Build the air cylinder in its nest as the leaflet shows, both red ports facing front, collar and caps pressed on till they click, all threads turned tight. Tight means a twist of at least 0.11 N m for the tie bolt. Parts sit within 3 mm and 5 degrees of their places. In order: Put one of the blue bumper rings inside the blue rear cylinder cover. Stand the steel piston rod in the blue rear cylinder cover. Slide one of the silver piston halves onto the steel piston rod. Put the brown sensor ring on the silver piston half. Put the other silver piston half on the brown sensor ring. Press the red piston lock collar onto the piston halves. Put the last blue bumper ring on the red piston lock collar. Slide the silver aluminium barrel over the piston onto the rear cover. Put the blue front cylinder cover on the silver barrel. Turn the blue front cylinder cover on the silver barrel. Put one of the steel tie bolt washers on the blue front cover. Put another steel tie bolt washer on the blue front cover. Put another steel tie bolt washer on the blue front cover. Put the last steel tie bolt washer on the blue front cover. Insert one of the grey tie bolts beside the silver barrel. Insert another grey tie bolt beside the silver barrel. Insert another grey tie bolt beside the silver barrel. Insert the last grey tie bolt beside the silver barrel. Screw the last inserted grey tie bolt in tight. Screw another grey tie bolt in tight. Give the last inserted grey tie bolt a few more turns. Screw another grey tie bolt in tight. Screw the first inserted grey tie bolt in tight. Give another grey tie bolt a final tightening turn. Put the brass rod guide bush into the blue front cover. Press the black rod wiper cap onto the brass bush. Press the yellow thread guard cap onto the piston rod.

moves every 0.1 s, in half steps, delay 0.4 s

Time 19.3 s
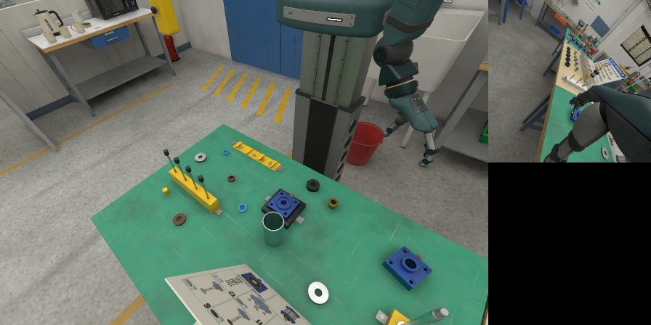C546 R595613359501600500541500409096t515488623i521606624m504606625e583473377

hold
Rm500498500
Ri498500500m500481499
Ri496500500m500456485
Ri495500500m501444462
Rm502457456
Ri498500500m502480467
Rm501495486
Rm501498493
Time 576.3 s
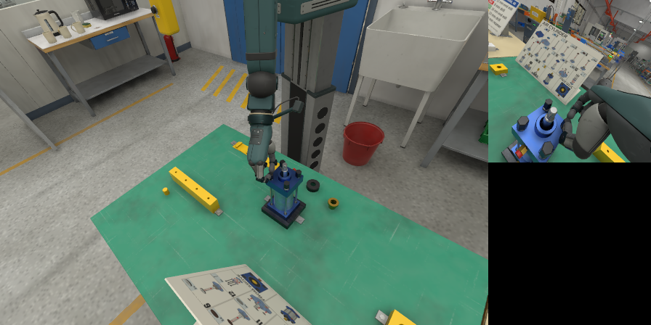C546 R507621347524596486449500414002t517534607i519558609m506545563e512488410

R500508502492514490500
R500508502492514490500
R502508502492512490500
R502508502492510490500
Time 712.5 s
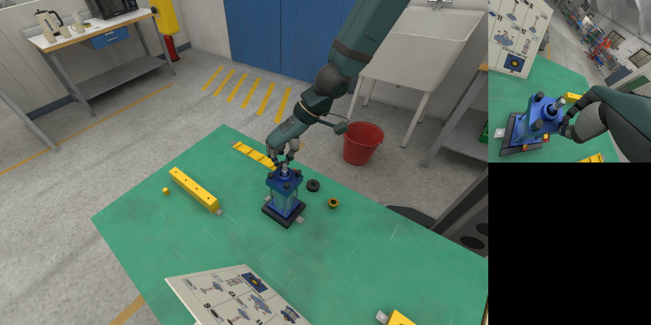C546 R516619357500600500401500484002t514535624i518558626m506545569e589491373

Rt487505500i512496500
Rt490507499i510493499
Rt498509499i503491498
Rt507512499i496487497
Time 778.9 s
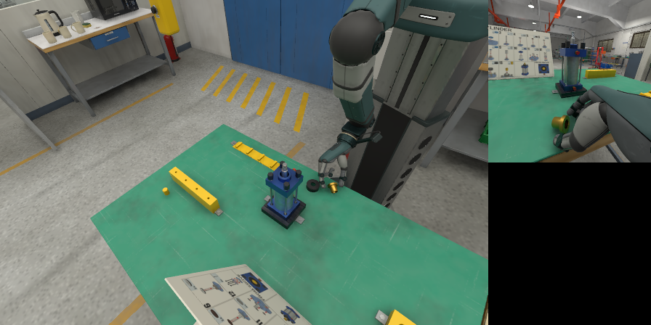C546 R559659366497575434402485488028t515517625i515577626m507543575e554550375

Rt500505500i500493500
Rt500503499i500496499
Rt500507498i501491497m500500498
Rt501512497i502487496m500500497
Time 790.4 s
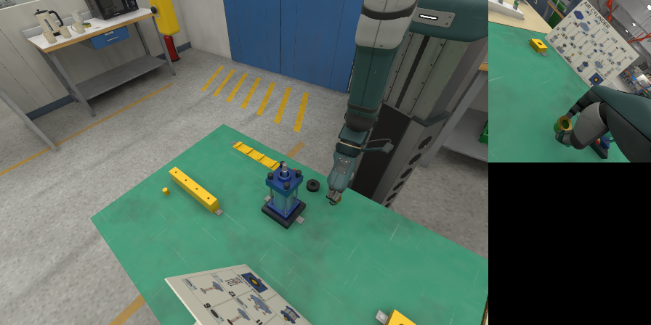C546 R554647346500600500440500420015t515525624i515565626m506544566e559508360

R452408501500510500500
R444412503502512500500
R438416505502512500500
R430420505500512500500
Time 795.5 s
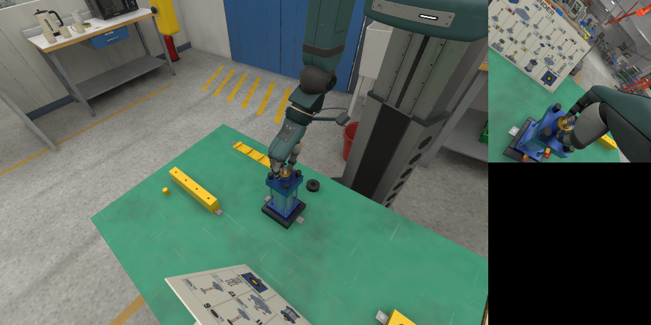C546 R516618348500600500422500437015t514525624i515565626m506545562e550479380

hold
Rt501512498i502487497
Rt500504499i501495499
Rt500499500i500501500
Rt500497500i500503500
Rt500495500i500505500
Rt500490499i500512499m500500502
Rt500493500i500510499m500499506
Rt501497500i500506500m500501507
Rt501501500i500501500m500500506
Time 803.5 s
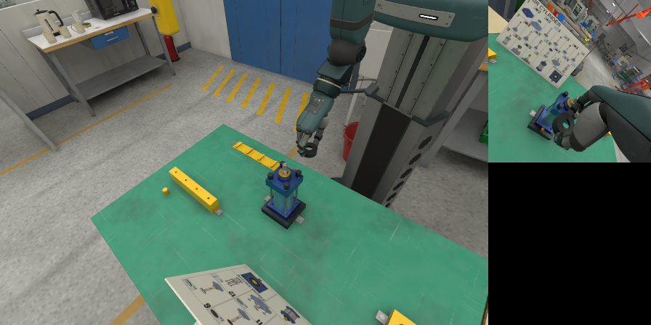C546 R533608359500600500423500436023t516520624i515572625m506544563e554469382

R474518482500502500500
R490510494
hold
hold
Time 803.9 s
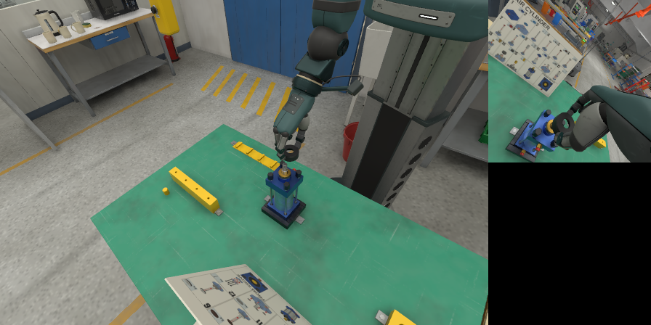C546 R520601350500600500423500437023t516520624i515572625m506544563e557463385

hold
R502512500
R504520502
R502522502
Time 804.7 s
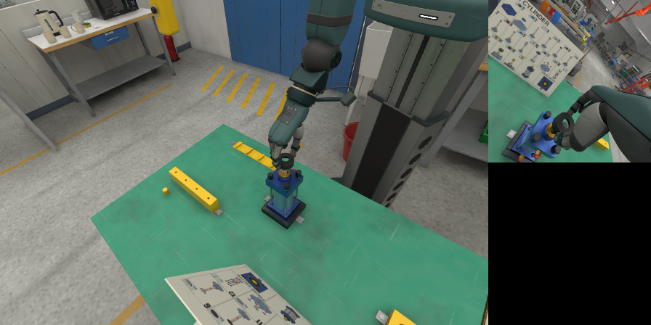C546 R517606348500600500422500437023t516520624i515572625m506544563e554468383

R500524500
R500522500
R500520500
hold
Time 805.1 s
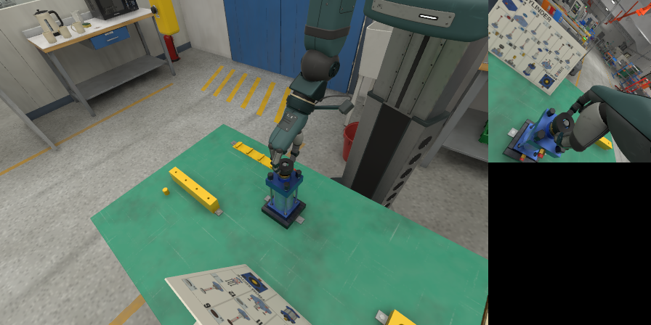C546 R517611348500600500422500437023t516520624i515572625m506544563e552472382

hold
hold
hold
R500504500t501524494i503476493m500501500
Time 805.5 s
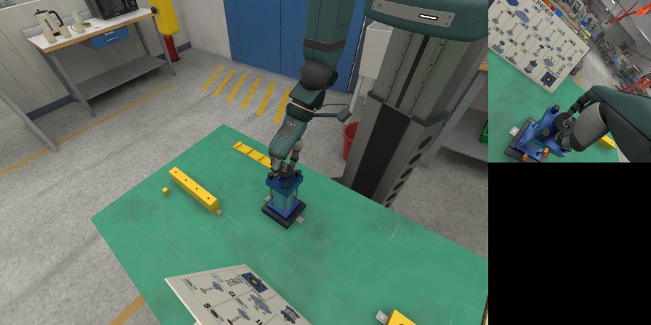C546 R517616348500600500422500437023t516520624i515572625m506544563e551477380

R500508500t502528492i504472491
R500512500t502529491i504471490
R500512502m500500499
R502512502
R502514500
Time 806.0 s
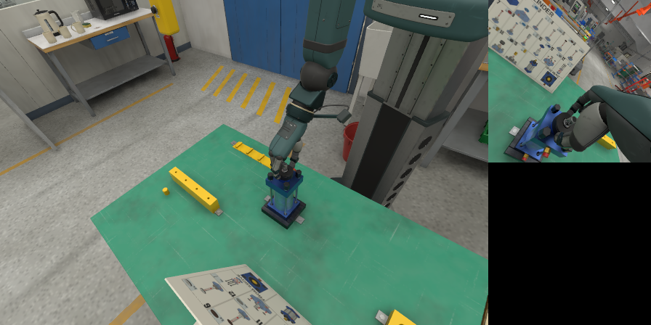C546 R517616348500600500422500437023t515520624i515572625m506545563e550477380

hold
hold
R502510502
hold
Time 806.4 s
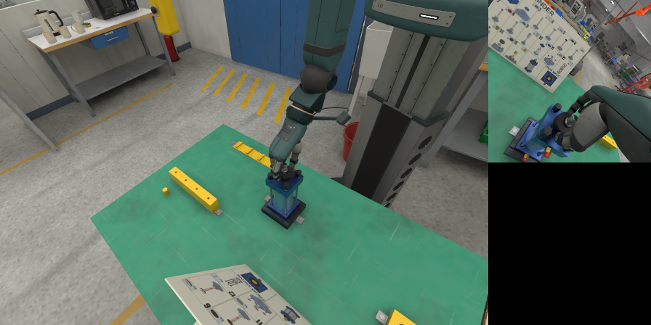C546 R517618348500600500422500437022t515521624i516572625m506545563e550479380

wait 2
R498500500500500500500
hold
Rt504529492
R500502500
R500500500
hold
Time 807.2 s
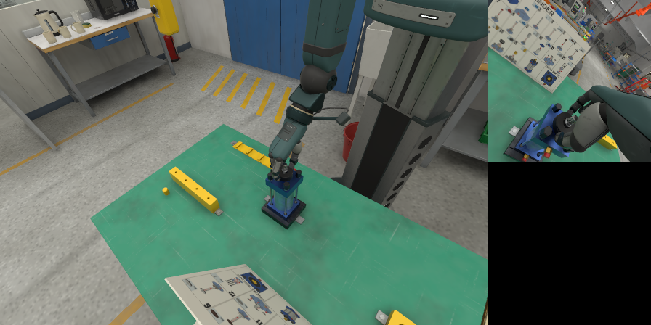C546 R517618348500600500422500437022t515521624i516571625m506545562e550479380

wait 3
Rt502515497i501485497
Rt500501500i500500501
Rt500498500i500502500
Rt500496500i500504500
Rt500490499i500509499m500499503
Ri500511500m500499507
Rt500495500i499506500m500499508
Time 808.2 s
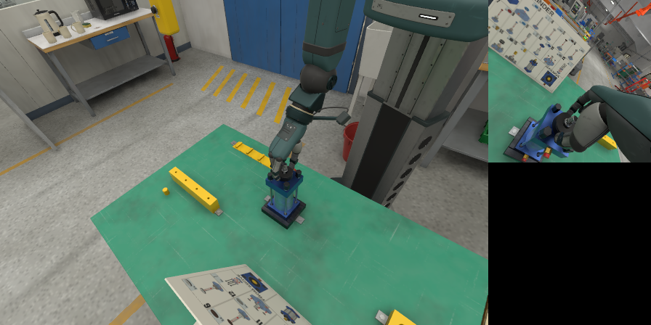C546 R517617348500600500422500437024t515520624i516572626m506545562e550478380

Rm500499507
Rt500501501m500500505
Rm500500504
hold
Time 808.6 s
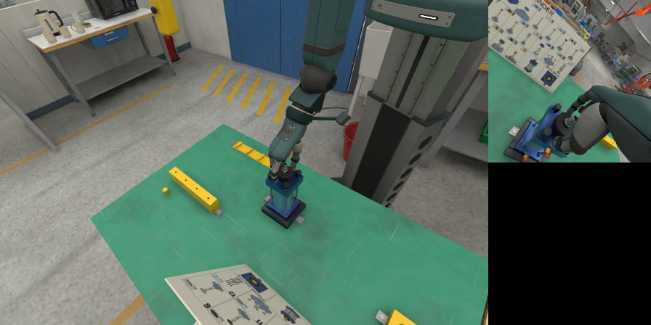C546 R517618348500600500422500437033t515514624i516578625m506544564e550479380

Rm500501504
Rm500501504
R500492500m500501504
R502478500502498498500
R502458500m500500501
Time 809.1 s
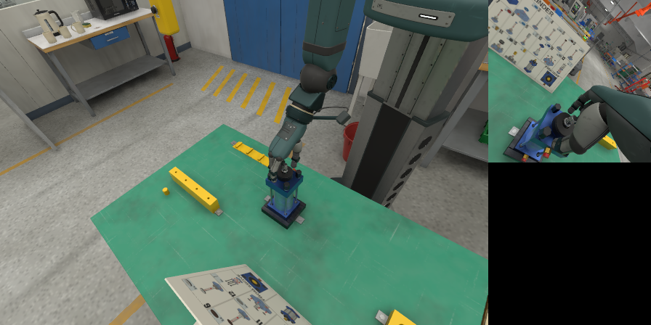C546 R517617348500600500422499437037t515511624i515582626m506543572e550478380

R500436502m500500499
R490442514500504500500m500500498
R474470536500510500500
R466498544500512500500
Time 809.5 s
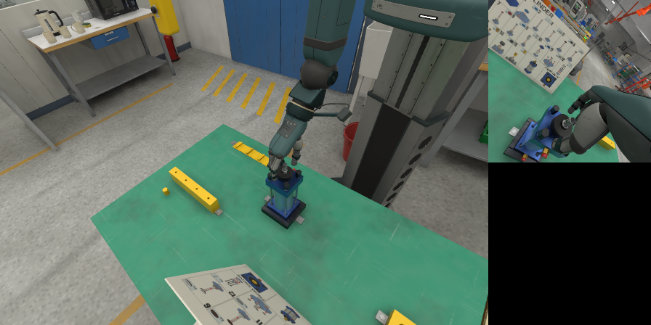C546 R517614348500600500423500437037t515511625i515582626m506544576e551476380

R468514540500512500500
R480516528
hold
hold
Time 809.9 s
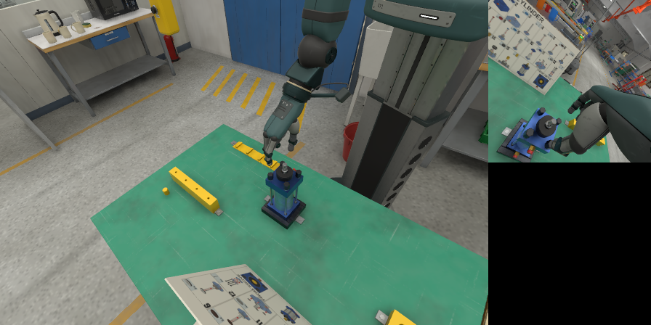C546 R515605351500600500420500439037t515511625i515582626m506544575e553467385

R498500502500500500500
hold
hold
B501500500
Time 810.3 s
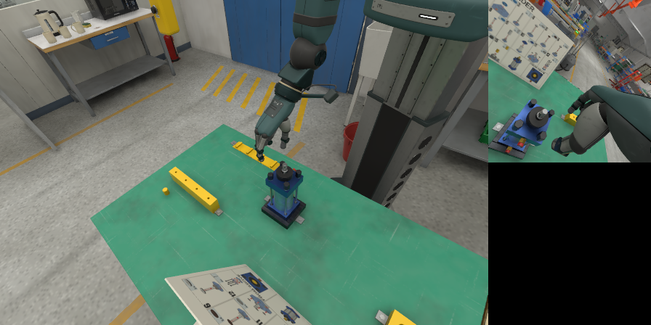C546 R510607357500600500417500444037t515511625i515582626m506544574e550469388

B509500500
B524500500
B539500500
B549500501
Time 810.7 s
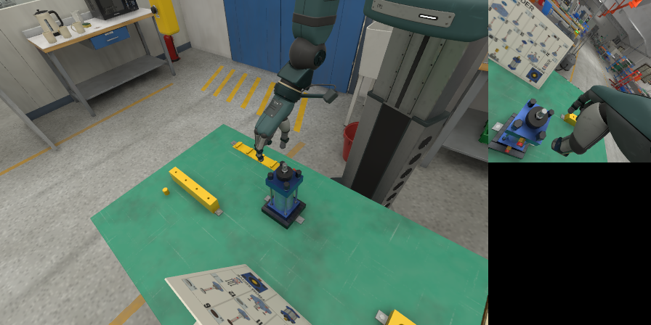C546 R510607357500600501417500444037t515511625i515582626m506544574e550469388

B552500501
B549500501
B540500500
B526500500
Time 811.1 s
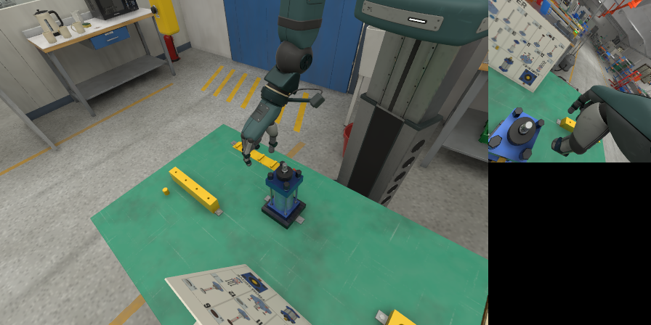C546 R502607353500600500417500444037t515511625i515582626m506544574e541469384

hold
hold
hold
hold
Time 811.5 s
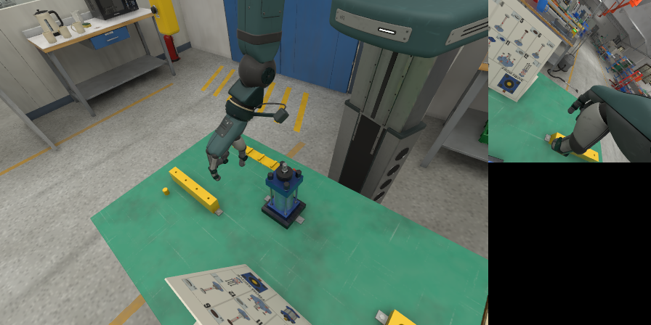C546 R483607344500600501417500444037t515511625i515582626m506544574e523469375

hold
hold
hold
hold
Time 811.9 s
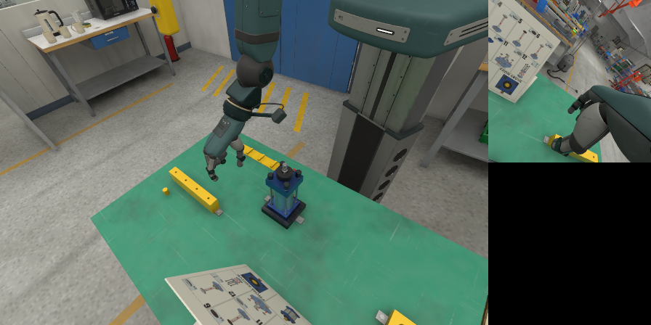C546 R481607343500600500417500444037t515511625i515582626m506544574e521469374

hold
R478514510500506500500t500502500i500498500
R456528522498510500500t500511500i500488500
R434542531500514500500t500511500
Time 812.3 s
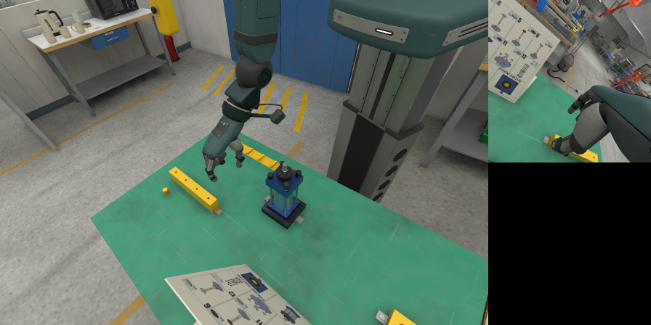C546 R481607343500600501417500444037t515511625i515582626m506544574e521469374

R420550537500516500500t500503500i500497500
R416552539500516500500t501512498i501488498m500500498
R416552539500516502500t500501499i500495499m500499500
R414554541500514502500t501512498i502485497m500499498
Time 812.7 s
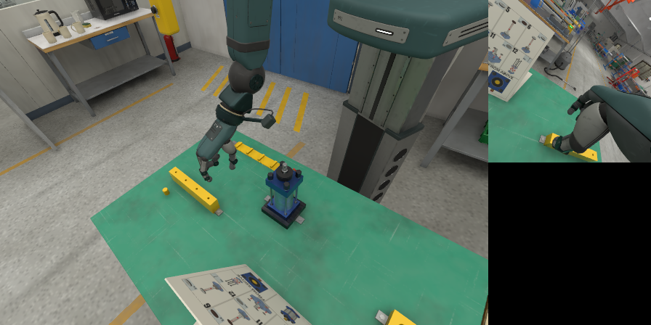C546 R475611346500600500414500448029t515516625i515576626m506544574e518472375

R414554543500514502500t500498501i500504501m500500501
R414554543500514500500
R414552543500512500500
R414552541500512502500i499503500
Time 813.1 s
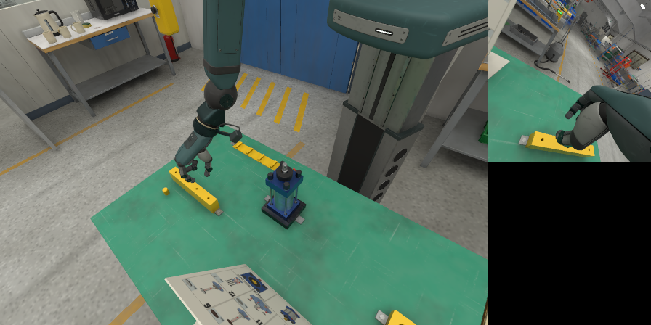C546 R456623353500600500409500459016t515524624i515567625m506543573e508485380

R414554541500512502500
R416552541500510502500
R420548539500510502500
R438538531500508502500
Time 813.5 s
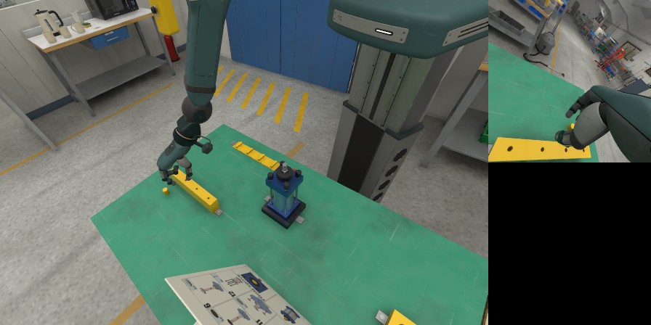C546 R438634361501600500405501468019t515523625i516570626m506544574e501501386

R458528524
R478514512
hold
hold
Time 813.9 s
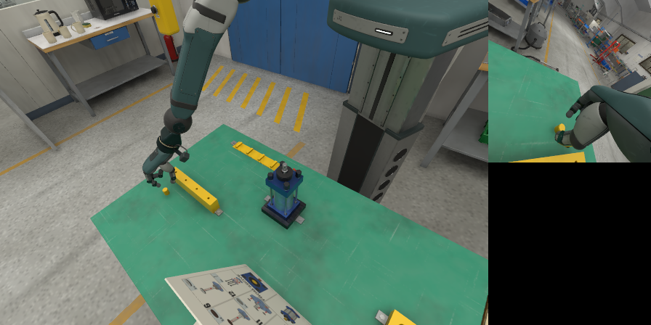C546 R420645369501600500403501475019t515523625i515571625m506544574e499520393

hold
R498516502
R496532504500502500500
R498540504
R498540502
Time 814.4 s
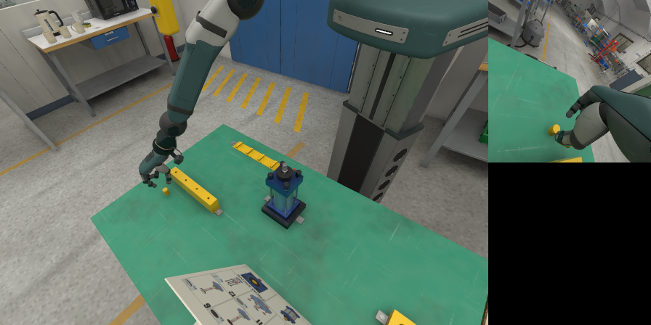C546 R416648371500600500403501476019t515523625i515571625m506544574e499529395

R500534500500500502500
R500524500
R500512500
hold
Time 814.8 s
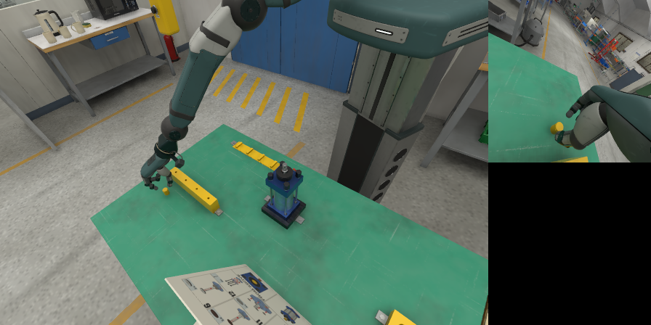C546 R416653372501600500403501477019t515523625i515571625m506544574e500536396

hold
Rt500506500i500496500
hold
Rt500506500i500495500
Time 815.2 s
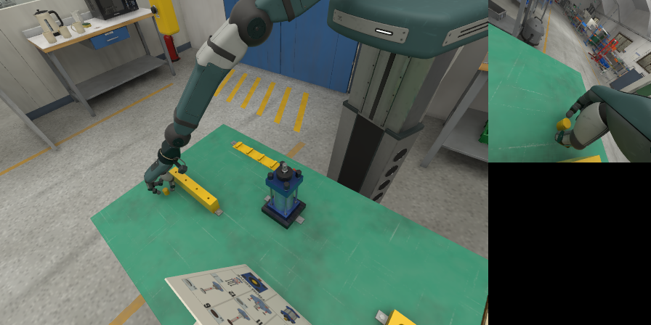C546 R415659372500600500403500477019t515523625i515571625m506544574e503543396

Rt500505500i500495500
Rt500505500i500495500
Ri500495500
Rt500505500i501495500
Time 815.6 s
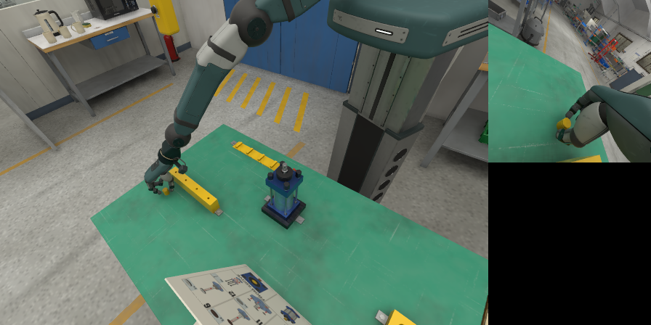C546 R415659372500600500403500477014t515527625i515568625m506544574e503543396

Rt500503499i500497499
Rt500509497i501492497m500500498
Rt501514495i502487495m500500497
Rt501516494i502485495
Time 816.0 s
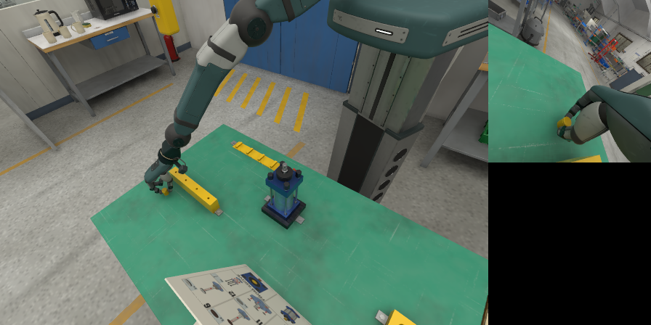C546 R415659372500600500403500477007t515532625i515563626m506544574e503543396

Rm500500497
Rt501515495m500500497
Rm500500497
Rm500500497
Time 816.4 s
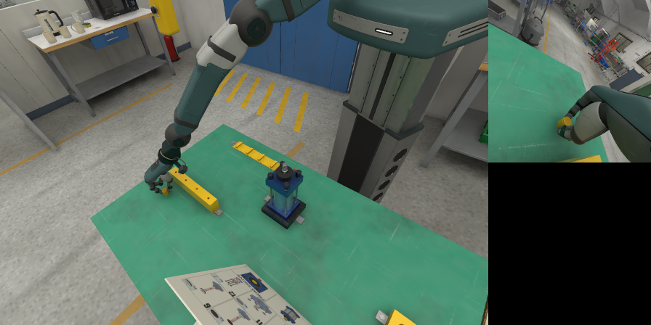C546 R415659372500600500403500477005t515533624i515562625m506544573e503543396

hold
Rm500500497
R500496500
R500490500m500500497
R500478500
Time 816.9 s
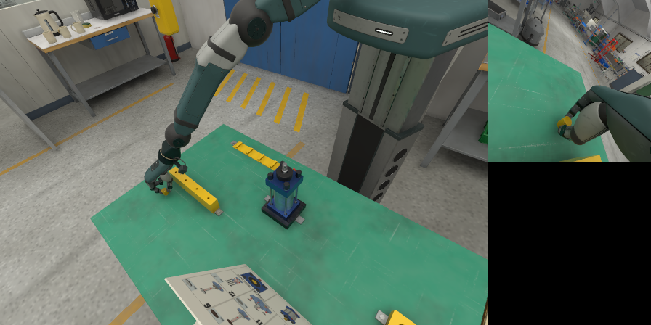C546 R415659372500600500403500477004t516534624i515562625m507544568e503543396

R502464500m500501497
R520452494
R546440489500496500500
R566434483500494500500
R580436479500494498500
